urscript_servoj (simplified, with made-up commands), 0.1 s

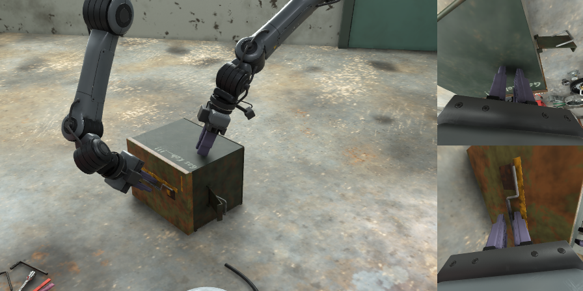R joints 12 3 10 21 -45 -73 -36, 171 -180 117, -64 32 -70, -63 31 72, 17. L joints -43 -5 -33 92 12 -37 -51, 95 -48 213, 18 -33 -93, 87 49 0, 18. Torso joints 45. Base. Camera 1057 348 790, -82 -30 -48, -35 94 1
right: servoj([0.2031, 0.0475, 0.1768, 0.3730, -0.7859, -1.2799, -0.6217])
right: rq_move(208)
left: servoj([-0.7458, -0.0828, -0.5688, 1.5987, 0.2179, -0.6458, -0.8944])
left: rq_move(205)
set_torso([0.045])
set_base([0.000, 0.000, 0.0000])

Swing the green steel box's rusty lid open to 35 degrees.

right: servoj([0.1950, 0.0459, 0.1712, 0.3754, -0.7838, -1.2723, -0.6214])
right: rq_move(254)
left: servoj([-0.7365, -0.0846, -0.5653, 1.5755, 0.2112, -0.6319, -0.8874])
set_torso([0.044])
set_base([0.000, 0.000, -0.0001])
